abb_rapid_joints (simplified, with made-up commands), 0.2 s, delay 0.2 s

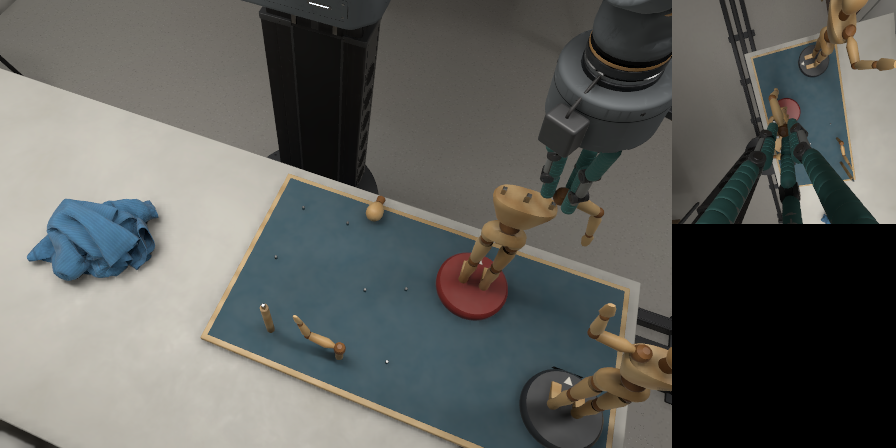R joints -25 -38 43 57 -19 87 96, 396 518 392, -5 15 -99, 87 49 3, 19. Torso joints 867. Base. Camera 800 379 891, -46 -17 -87, -36 93 1
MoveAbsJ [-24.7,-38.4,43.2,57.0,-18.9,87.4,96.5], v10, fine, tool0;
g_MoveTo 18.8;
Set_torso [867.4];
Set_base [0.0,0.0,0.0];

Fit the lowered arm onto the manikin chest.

MoveAbsJ [-27.9,-36.5,45.9,56.3,-18.3,89.6,111.3], v80, fine, tool0;
g_MoveTo 0.3;
